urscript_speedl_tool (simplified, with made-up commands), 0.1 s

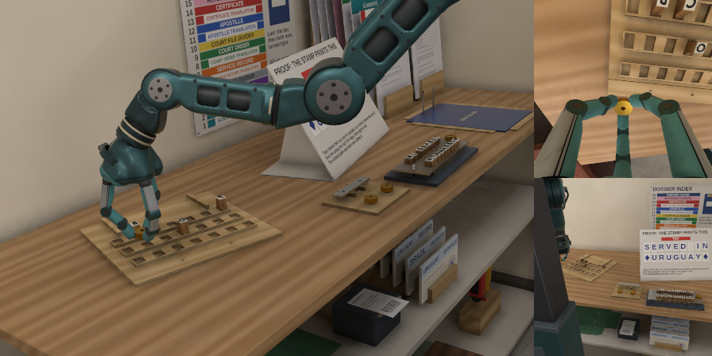R -247 430 992, 0 100 0, 99 0 16, 21, tips 0 -18 152, 16 9 152, -18 10 152. Base. Camera 519, -3 34 94, 100 8 0

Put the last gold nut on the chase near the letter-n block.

speedl(in_tool([0.001, -0.003, -0.048, 0.00, 0.00, 0.00]), a=5)
rq_move(244)
set_thumb([0.000, 0.000, 0.000])
set_index([0.000, 0.000, 0.000])
set_middle([0.000, 0.000, 0.000])
set_base([0.000, 0.000, 0.00])
